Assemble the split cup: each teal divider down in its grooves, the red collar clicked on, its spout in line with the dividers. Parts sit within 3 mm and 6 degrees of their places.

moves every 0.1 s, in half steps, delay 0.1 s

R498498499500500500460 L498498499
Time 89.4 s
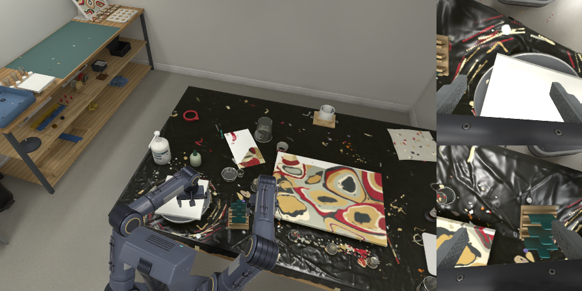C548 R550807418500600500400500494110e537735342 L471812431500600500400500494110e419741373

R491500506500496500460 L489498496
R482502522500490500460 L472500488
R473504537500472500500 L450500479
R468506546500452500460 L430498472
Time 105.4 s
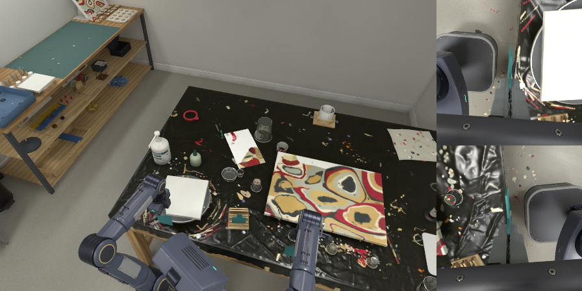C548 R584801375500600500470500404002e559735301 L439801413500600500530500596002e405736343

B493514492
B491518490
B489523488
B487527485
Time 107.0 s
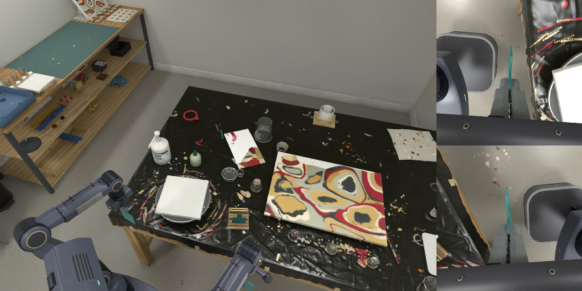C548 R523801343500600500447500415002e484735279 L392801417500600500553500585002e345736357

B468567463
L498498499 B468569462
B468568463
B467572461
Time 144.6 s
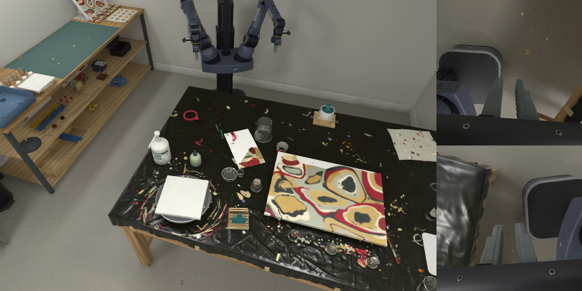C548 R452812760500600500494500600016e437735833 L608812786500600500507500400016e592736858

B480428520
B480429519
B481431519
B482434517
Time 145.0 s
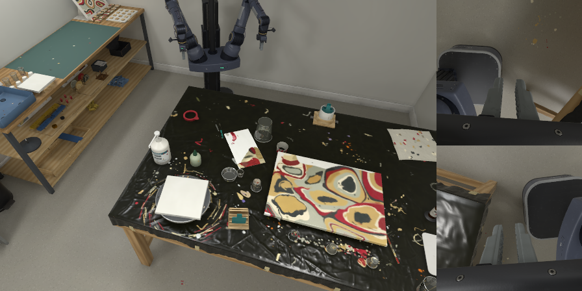C548 R427812762500600500488500599016e407735834 L581812797500600500512500401016e560736868

B483435517
B483437517
B484441516
B484442516
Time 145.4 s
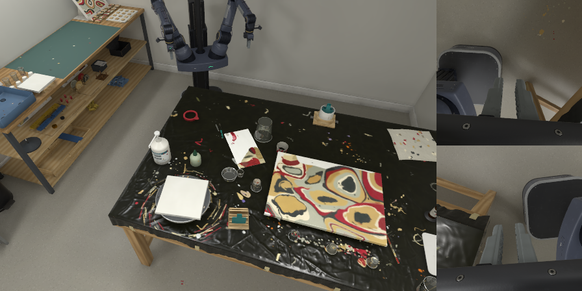C548 R404812762500600500483500599016e380735833 L556812805500600500517500401016e532736874

B485446514
B485448514
B487453513
B488456512
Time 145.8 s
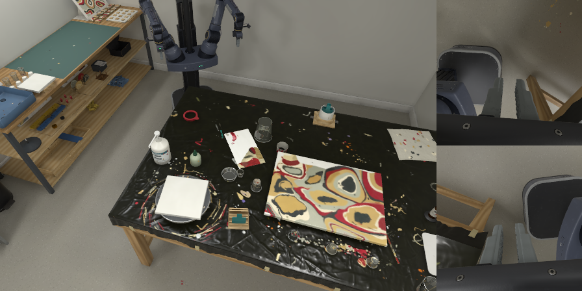C548 R384812761500600500479500598016e357735832 L535812810500600500521500402016e507736879

B488459511
B489462510
B490465510
B492470508
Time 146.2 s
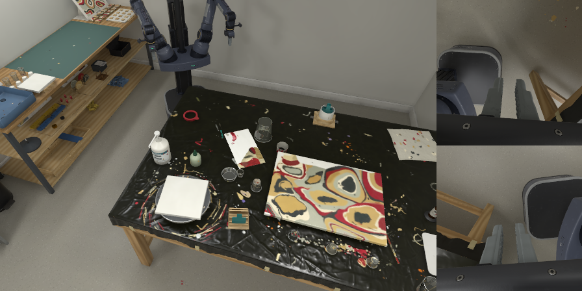C548 R370812761500600500476500597016e340735830 L519812814500600500524500403016e488736882

B492473507
B493477506
B494481505
B496485504
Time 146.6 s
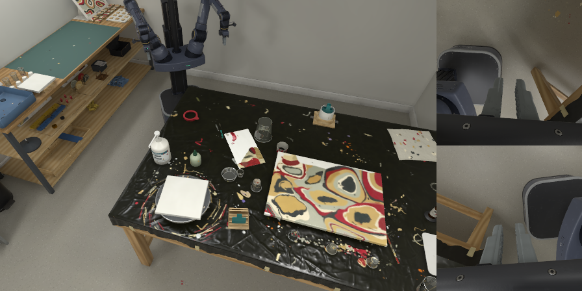C548 R361812760500600500474500596016e329735828 L509812817500600500526500404016e475736884

B497488503
B498493502
hold
B501497502
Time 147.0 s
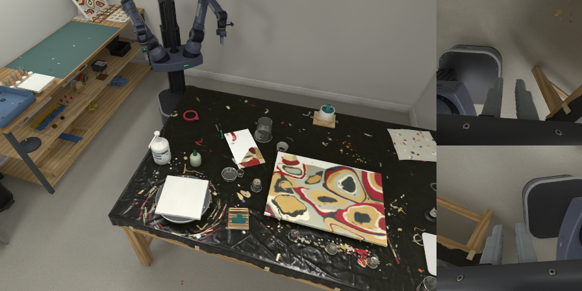C548 R357812759500600500473500596016e324735827 L504812817500600500527500404016e470736885

B503493505
B505487509
B507481513
B509476517
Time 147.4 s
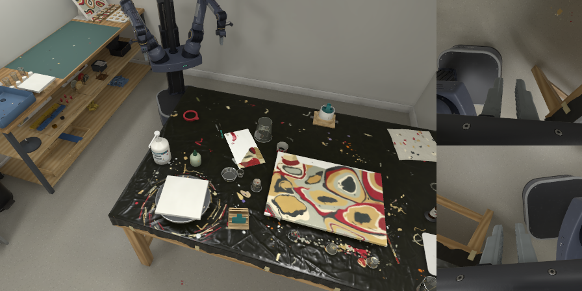C548 R356812756500600500471500596016e322735825 L503812817500600500529500404016e467736884

B511471520
B513466524
B515460528
B517455531
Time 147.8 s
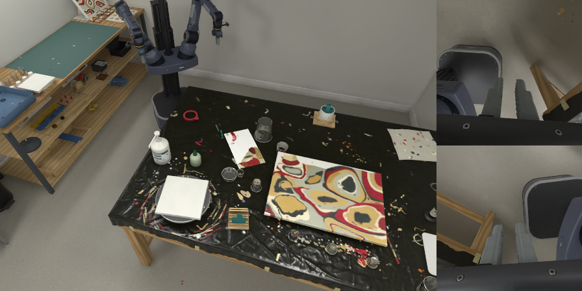C548 R352812745500600500465500594016e314735813 L494812815500600500535500406016e456736880

B519452534
B521448537
B522444540
B524440542
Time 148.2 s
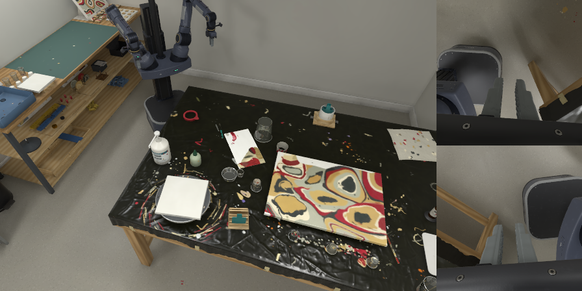C548 R347812727500600500456500590016e303735791 L481812811500600500544500410016e437736872

B525438544
B526435545
B527432548
B528432548
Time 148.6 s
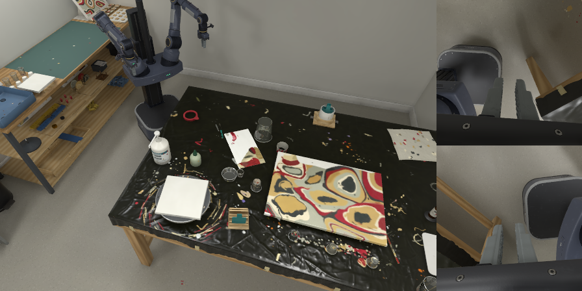C548 R343812703500600500445500583016e291735761 L465812804500600500555500417016e414736859

B528431549
L502500501 B529429550
B529429550
B530429550
